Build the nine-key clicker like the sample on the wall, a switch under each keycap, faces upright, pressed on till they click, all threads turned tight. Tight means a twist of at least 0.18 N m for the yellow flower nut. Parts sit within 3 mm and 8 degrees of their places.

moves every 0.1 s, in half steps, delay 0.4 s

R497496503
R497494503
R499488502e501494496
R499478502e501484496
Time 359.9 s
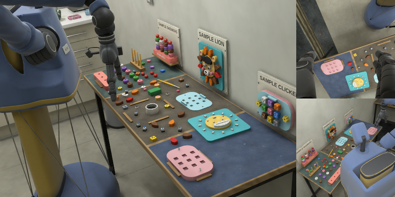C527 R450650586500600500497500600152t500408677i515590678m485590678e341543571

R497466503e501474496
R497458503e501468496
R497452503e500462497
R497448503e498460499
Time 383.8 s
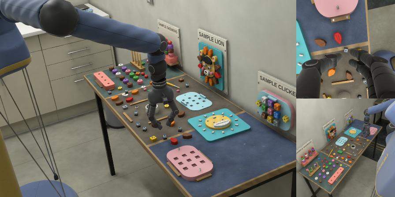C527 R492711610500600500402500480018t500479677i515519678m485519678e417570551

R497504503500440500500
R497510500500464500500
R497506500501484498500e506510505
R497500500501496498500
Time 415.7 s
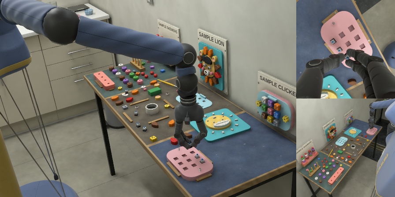C527 R518710563499600501404499526001t500487676i515511678m485510678e419577552

hold
hold
R496512502500502500500
R496530502500504500500
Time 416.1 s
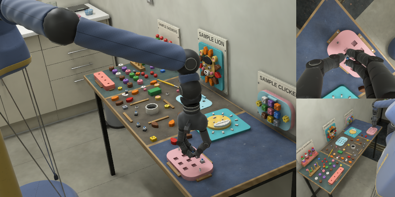C527 R519711551499600501408499539001t500487676i515511678m485510678e419577552

R496536502500504500500
R496532502
R496524502
R496514502
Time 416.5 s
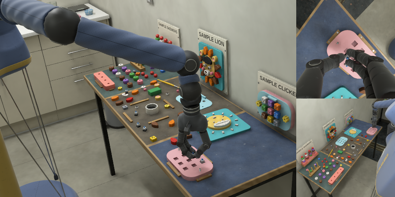C527 R519713551499600500408499540001t500487676i515511678m485510678e420577553

R494508501
R496504499
R497502500
hold
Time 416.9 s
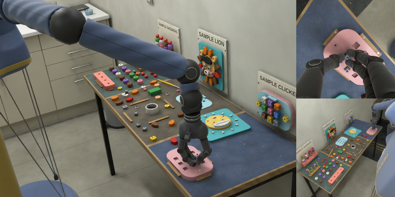C527 R519721552499600500409499541001t500487676i515511678m485510678e423578555

hold
Rt500503499i500497499m500498499
R497498500t500501500i500499500m500499500
Rt500498500i500502500m500502500
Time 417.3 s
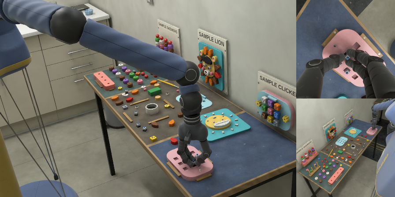C527 R519722552500600500409499541001t500487676i515511678m485510678e424578556

Rt500497500i500503500m500503500
Rt500496500i500504500m500504500
Rt500496500i500504500m500504500
Rt500496500i500504500m500504500
Rt500496500
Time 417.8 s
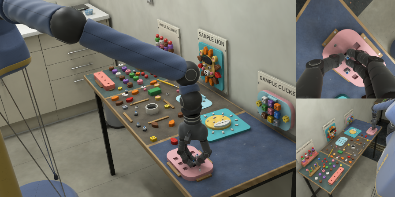C527 R519722552500600500409499541003t500486676i515512678m485511678e424578556

Rt500497501i500503501m500503501
hold
R496492499t500498501
R496484499
